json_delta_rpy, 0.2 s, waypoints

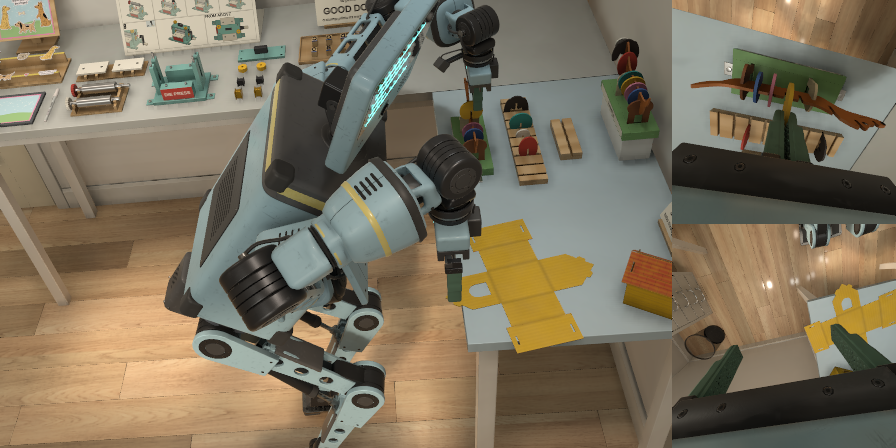R 328 -354 327, 0 0 -100, 0 100 0, 110. L 443 300 136, 1 0 -100, -1 100 0, 3. Base. Camera 271 -1170 1268, -10 70 -71, 99 2 -12

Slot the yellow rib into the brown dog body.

{"right": {"position": {"x": 0.0, "y": 0.1, "z": 0.0}}, "left": {"position": {"x": 0.0, "y": 0.0, "z": -9.9}, "rotation": {"roll": -0.2, "pitch": 0.3, "yaw": 0.0}, "grip": 0.00}, "base": {"forward": 0.1, "left": 0.1, "turn_left": 0.0}}
